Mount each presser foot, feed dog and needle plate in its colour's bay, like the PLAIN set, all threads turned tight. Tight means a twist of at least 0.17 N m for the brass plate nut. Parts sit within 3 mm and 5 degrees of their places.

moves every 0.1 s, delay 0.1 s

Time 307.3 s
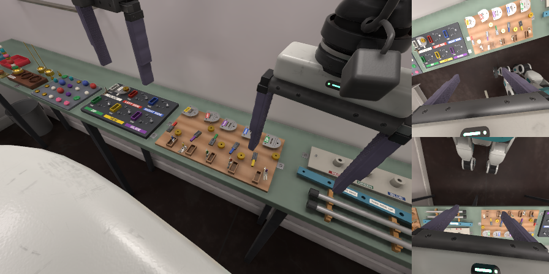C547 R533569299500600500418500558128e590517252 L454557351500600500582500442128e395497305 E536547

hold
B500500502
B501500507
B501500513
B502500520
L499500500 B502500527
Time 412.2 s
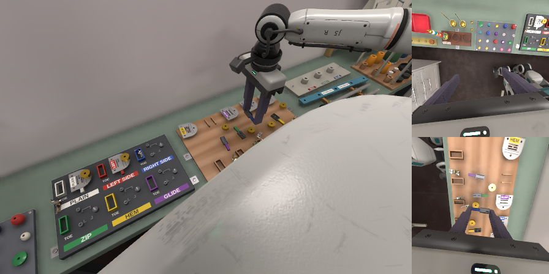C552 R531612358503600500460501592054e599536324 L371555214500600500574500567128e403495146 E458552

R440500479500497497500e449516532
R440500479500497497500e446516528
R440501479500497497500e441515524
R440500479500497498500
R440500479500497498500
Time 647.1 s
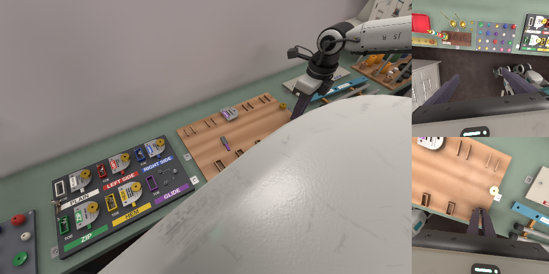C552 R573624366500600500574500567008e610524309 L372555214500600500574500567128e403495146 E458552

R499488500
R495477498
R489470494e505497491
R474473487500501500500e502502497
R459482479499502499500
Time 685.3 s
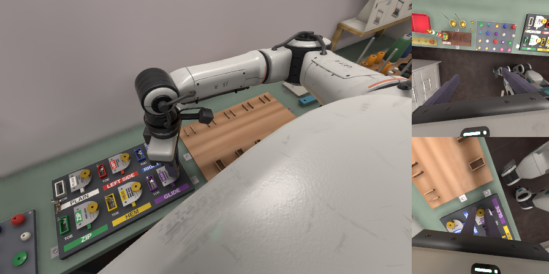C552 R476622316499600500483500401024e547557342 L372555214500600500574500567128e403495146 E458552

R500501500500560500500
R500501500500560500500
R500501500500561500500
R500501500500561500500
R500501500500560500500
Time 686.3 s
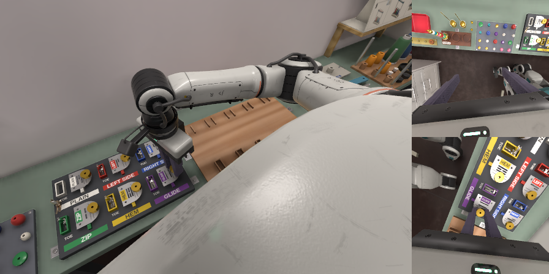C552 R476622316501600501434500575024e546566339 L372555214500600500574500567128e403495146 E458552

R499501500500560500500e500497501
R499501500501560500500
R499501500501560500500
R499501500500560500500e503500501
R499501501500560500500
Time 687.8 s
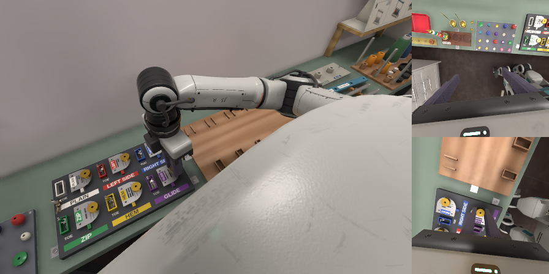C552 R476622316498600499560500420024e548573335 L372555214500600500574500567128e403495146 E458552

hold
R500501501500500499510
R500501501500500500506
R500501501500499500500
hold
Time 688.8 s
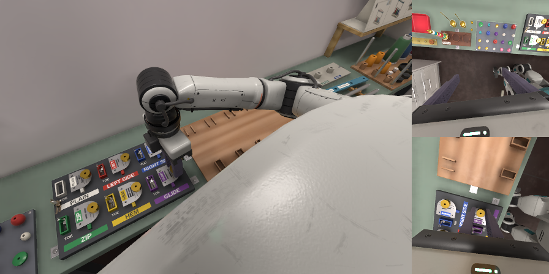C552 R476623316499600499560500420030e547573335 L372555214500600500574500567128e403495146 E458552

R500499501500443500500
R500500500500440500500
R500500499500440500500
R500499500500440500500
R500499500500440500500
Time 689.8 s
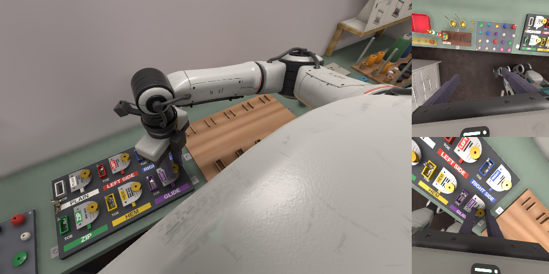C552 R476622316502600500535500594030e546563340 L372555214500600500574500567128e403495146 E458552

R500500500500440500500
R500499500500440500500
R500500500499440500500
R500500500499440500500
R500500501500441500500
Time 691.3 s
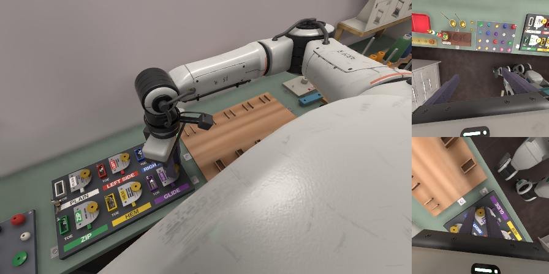C552 R476622316498600500486500401030e547550344 L372555214500600500574500567128e403495146 E458552

R500500500500487500500
hold
R500500500500500500495
hold
R500500500500504500500
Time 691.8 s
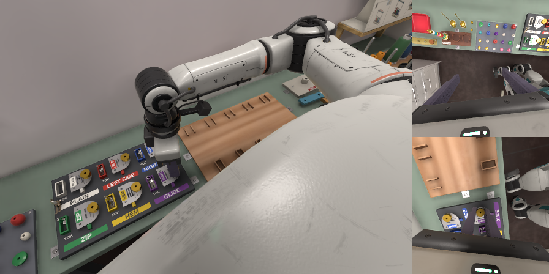C552 R476622316498600499518500402024e547550344 L372555214500600500574500567128e403495146 E458552

R500500500500525500500
R500500500500548500500
R500500500500558500500
R500500500500560500500e498503499
R500500500500560500500
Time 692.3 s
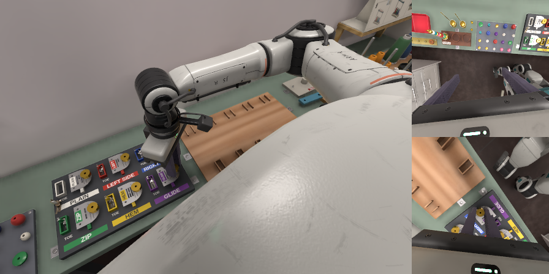C552 R476622316498600500460500408024e547552343 L372555214500600500574500567128e403495146 E458552

R500500500500560500500
R500500500500560500500
R500500500500560500500
R500500500500560500500
R500500500500560500500
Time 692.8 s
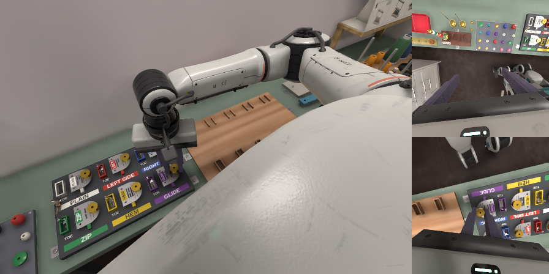C552 R476622316500600501400500496024e546555343 L372555214500600500574500567128e403495146 E458552

R500500500500560500500
R500500500500560500500
R500500500500560500500
R500500500500560500500
R500500500500560500500
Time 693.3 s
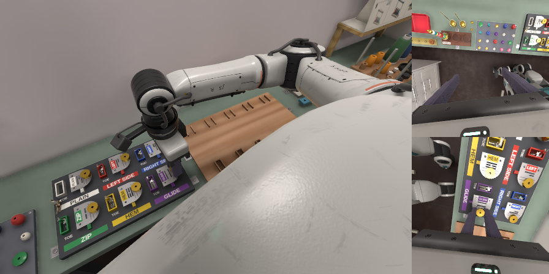C552 R476622316501600501454500589024e546560341 L372555214500600500574500567128e403495146 E458552

R500500500500559500500e501505498
R500500500500559500500
R500500500500560500500
R500500500500560500500
R500500500500560500500
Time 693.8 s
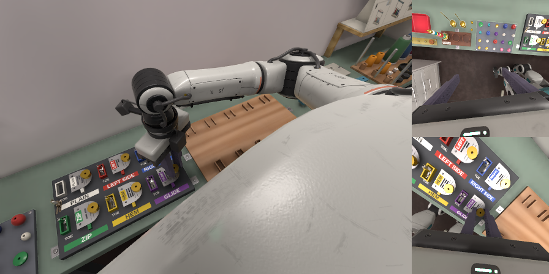C552 R476623316501600499559500580024e546564340 L372555214500600500574500567128e403495146 E458552

R500500500500560500500
R500500500500560500500
R500500500500560500500
R500500500500560500500
R500500500501560500500
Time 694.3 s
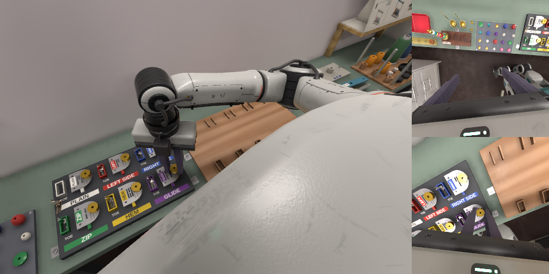C552 R476623316500600498598500481024e547569337 L372555214500600500574500567128e403495146 E458552

R500500500500556500500
R500500500500535500500
hold
R500500500500502500500
hold
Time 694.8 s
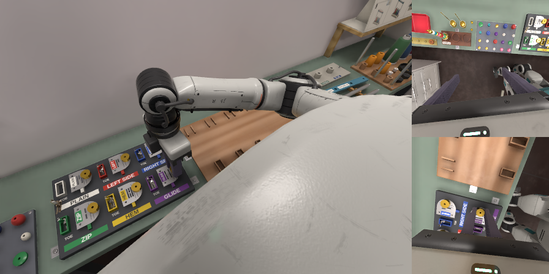C552 R476623316499600499558500419024e547574335 L372555214500600500574500567128e403495146 E458552

hold
R500500500500500500510
R500500500500500500506
hold
hold
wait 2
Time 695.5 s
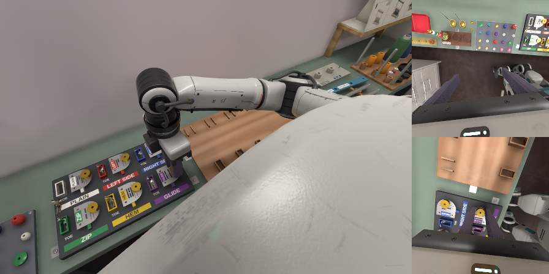C552 R476623316499600499558500418030e547574335 L372555214500600500574500567128e403495146 E458552

R500500500500496500500
R500500500500475500500
R500500500500453500500
R500499500500442500500
R500500500500440500500
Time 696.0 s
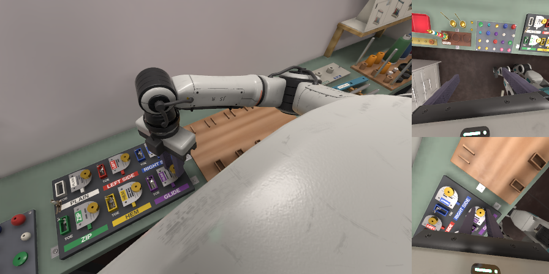C552 R476623316500600499589500454030e547572336 L372555214500600500574500567128e403495146 E458552

R500500500500440500500
R501500500500440500500
R500500500500440500500
R500500500500441500500
R500499500500441500500
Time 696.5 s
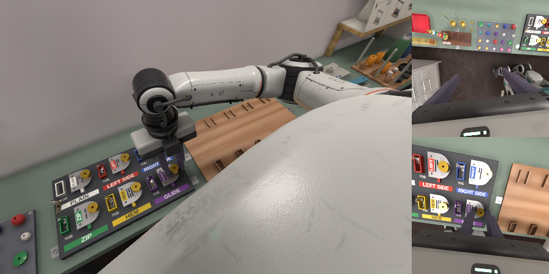C552 R476623316501600499580500560030e546566339 L372555214500600500574500567128e403495146 E458552

R500500500499440500500
R500500501499440500500
R500500501500440500500
R500500500500440500500
R500500500500440500500
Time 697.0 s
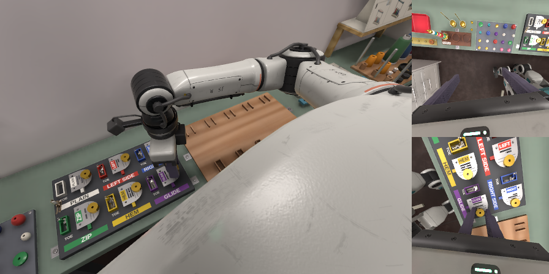C552 R476623316501600501480500598030e546561341 L372555214500600500574500567128e403495146 E458552

R500500500500441500500
R500500500500441500500
R500500500499440500500
R499499500499440500500
R500500500500440500500
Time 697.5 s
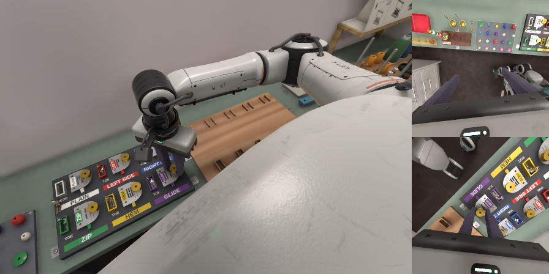C552 R476623316500600501403500525030e546557342 L372555214500600500574500567128e403495146 E458552

R500500500500440500500
R500500500500440500500
R499500500500441500500e500490503
R500500500500441500500
R500499500500440500500
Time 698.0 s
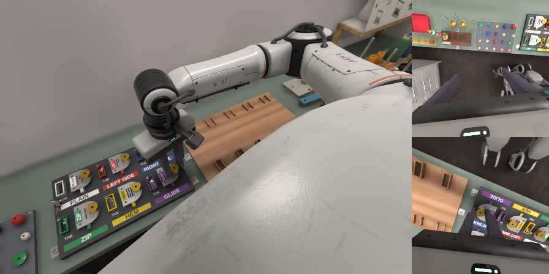C552 R476622316499600501435500424030e547552343 L372555214500600500574500567128e403495146 E458552

R500500500500440500500
R500501499500444500495
R500500500500465500500
R500499500501487500500
R500500500501498500495
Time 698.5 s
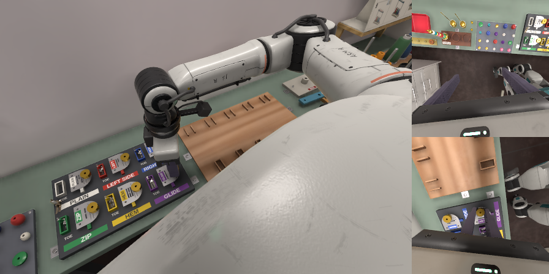C552 R476622316499600499517500401025e547549344 L372555214500600500574500567128e403495146 E458552

hold
hold
R500500500500505500500
R500500500500525500495
R500500500500547500500
R500500500500558500500
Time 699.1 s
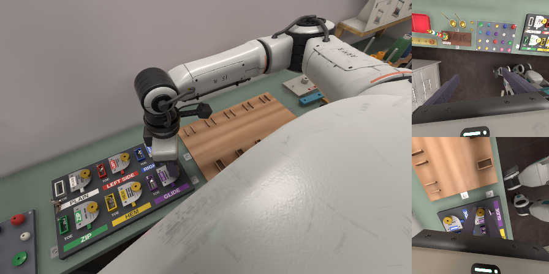C552 R476622316499600500501500400024e547550344 L372555214500600500574500567128e403495146 E458552

R500500500500560500500
R500500500500560500500
R500500500500560500500
R500500500500560500500e499504499
R500500500500560500500
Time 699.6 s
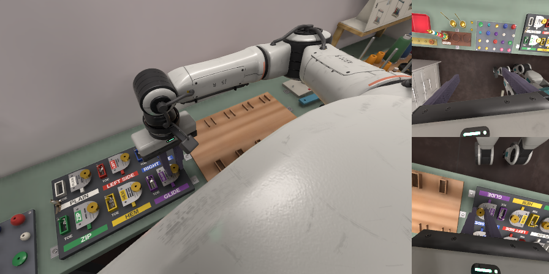C552 R476622316499600501411500454024e546554343 L372555214500600500574500567128e403495146 E458552

R500500500500560500500
R500500500500560500500
R500500500500560500500
R500500500500560500500
R500500500500560500500
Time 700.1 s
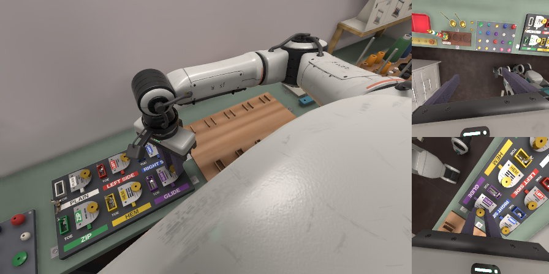C552 R476622316501600501420500560024e546557342 L372555214500600500574500567128e403495146 E458552

R500500500500560500500
R499500500500560500500
R499500500500560500500
R499500500500560500500
R499500500500560500500
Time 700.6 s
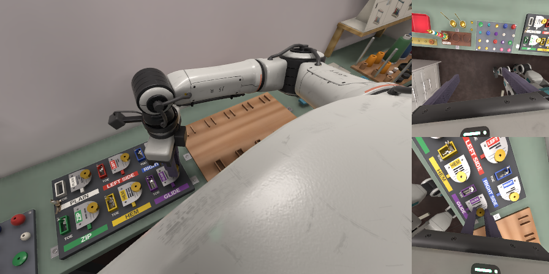C552 R476622316501600499520500598024e546562340 L372555214500600500574500567128e403495146 E458552

R499500500500560500500
R499500500500559500500e501506497
R499500500500559500500
R499500501500560500500
R499500501500560500500
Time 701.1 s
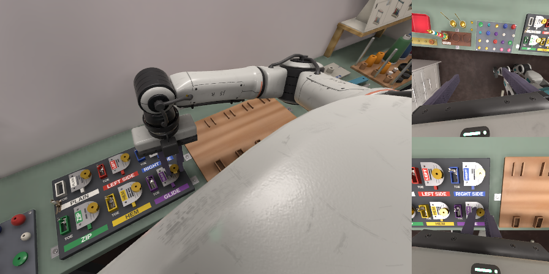C552 R476623316500600498597500525024e547567338 L372555214500600500574500567128e403495146 E458552

R500500501500560500500
R500500501500560500500
R500500501500556500500
R500500501500535500500
R500500501500513500500
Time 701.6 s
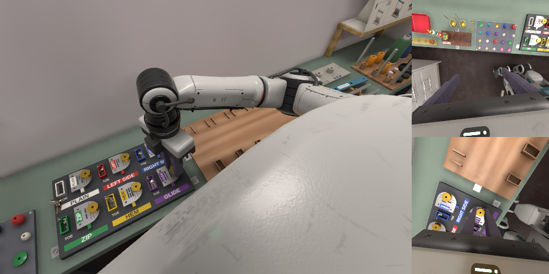C552 R476623316499600499566500425024e548573335 L372555214500600500574500567128e403495146 E458552

hold
hold
R500500500500500500510
R500500500500500500506
hold
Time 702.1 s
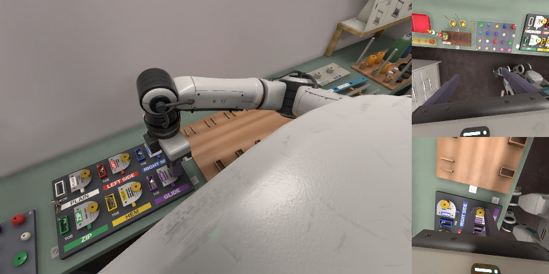C552 R476623316498600499557500418024e548574335 L372555214500600500574500567128e403495146 E458552

hold
R500500500500495499500
R500500500500474499500
R500500500500452500500
R501500500500443500500
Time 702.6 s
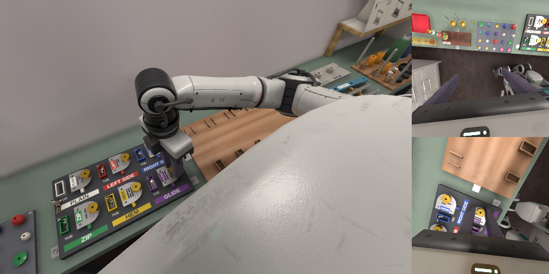C552 R476623316499600499576500435030e547573335 L372555214500600500574500567128e403495146 E458552

R501500500500441500500
R500500500500440500500
R500500500500440500500
R500500500499440500500
R500500500499440500500
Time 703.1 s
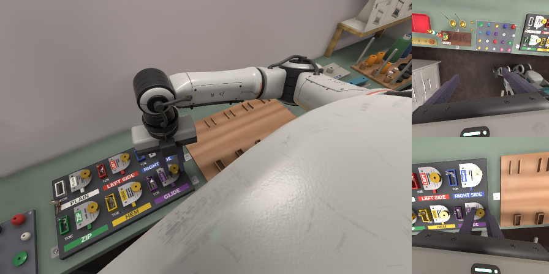C552 R476623316501600499592500540030e547567338 L372555214500600500574500567128e403495146 E458552

R500500500500440500500
R500500500500441500500
R501500500500441500500
R500500500500440500500
R500500500499440500500
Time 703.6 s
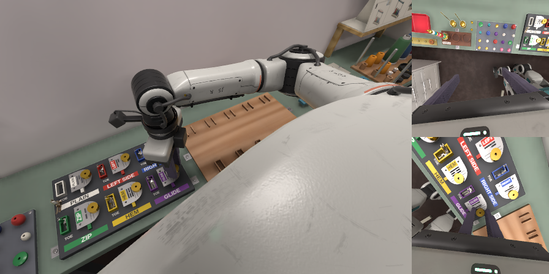C552 R476623316501600500504500600030e546562340 L372555214500600500574500567128e403495146 E458552

R500499500499440500500
R500500500500440500500
R500500500500440500500
R500500500500440500500
R499500500500441500500
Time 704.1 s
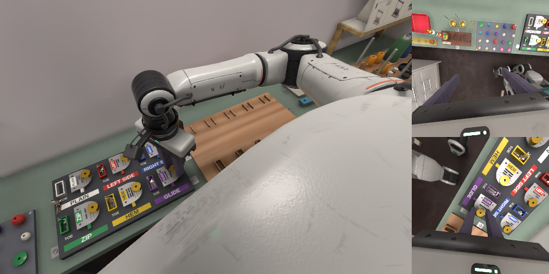C552 R476623316501600501412500547030e546558342 L372555214500600500574500567128e403495146 E458552

R500500500500441500500
R500500501500440500500
R500500500500440500500
R499500500500440500500
R500500500500440499500
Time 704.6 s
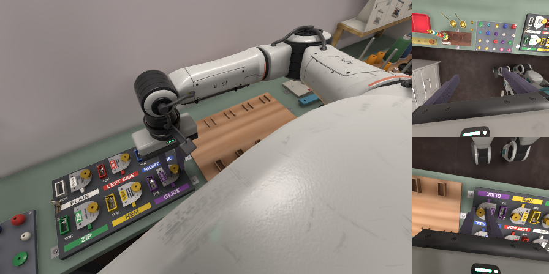C552 R476623316499600501419500441030e547554343 L372555214500600500574500567128e403495146 E458552

R500500500500440499500e500490503
R500500499500440500500
R500500500500445500495
R500500500500465500500
hold
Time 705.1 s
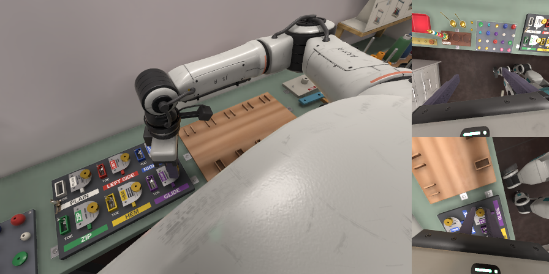C552 R476623316499600500511500401030e547549344 L372555214500600500574500567128e403495146 E458552

hold
R500500500500500500495
hold
R500500500500504500500
R500500500500525500500
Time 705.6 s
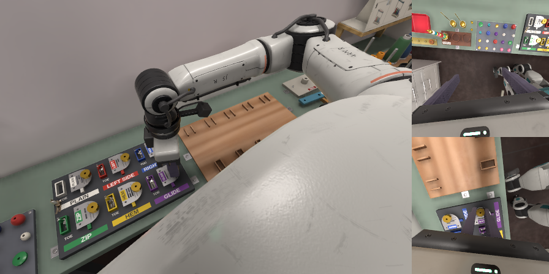C552 R476623316499600500516500401024e547549344 L372555214500600500574500567128e403495146 E458552

R500500500500548500500
R500500500500558500500
R500500500500559500500
R500500500500560500500
R500500500500560500500
